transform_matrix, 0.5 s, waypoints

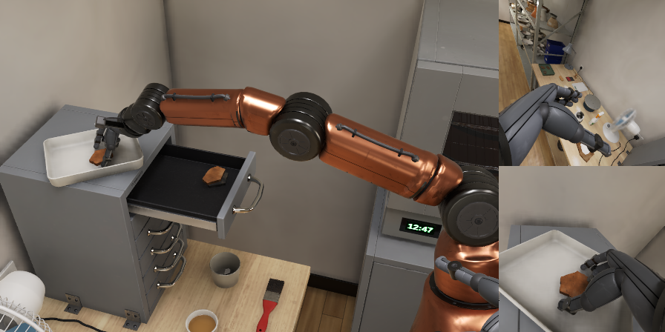R 538 -737 91, 51 -3 -86, -5 -100 0, 42, tips 13 2 105, 12 77 105, 5 36 61, -8 34 54. L 378 38 370, 36 -86 -36, -84 -47 26, 81, tips 13 10 103, 18 -89 104, 3 -89 105, -11 -90 102. Camera 688 247 817, -36 -69 -63, -88 47 -1
right matrix: 0.858 -0.049 0.511 0.538 -0.042 -0.999 -0.026 -0.737 0.511 0.001 -0.859 0.091; gripper: 0.042; thumb: 0.013 0.002 0.105; index: 0.012 0.077 0.105; middle: 0.005 0.036 0.061; ring: -0.008 0.034 0.054
left matrix: 0.392 -0.845 0.364 0.378 -0.213 -0.468 -0.858 0.038 0.895 0.259 -0.364 0.370; gripper: 0.081; thumb: 0.013 0.010 0.103; index: 0.018 -0.089 0.104; middle: 0.003 -0.089 0.105; ring: -0.011 -0.090 0.102

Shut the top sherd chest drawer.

right matrix: 0.858 -0.044 0.512 0.525 -0.040 -0.999 -0.019 -0.728 0.512 -0.004 -0.859 0.132; thumb: 0.013 0.001 0.105; middle: 0.005 0.037 0.062; ring: -0.009 0.034 0.055
left matrix: 0.392 -0.845 0.364 0.377 -0.213 -0.468 -0.858 0.038 0.895 0.258 -0.363 0.370
